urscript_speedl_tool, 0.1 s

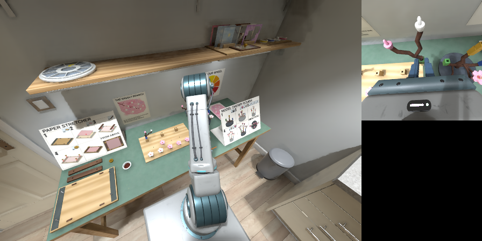R 58 624 753, -35 67 66, 89 1 46, 14. Camera 811, 0 69 73, 100 0 0

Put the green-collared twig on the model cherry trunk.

speedl(in_tool([0.025, 0.198, -0.017, 0.00, 0.00, 0.00]), a=5)
rq_move(255)
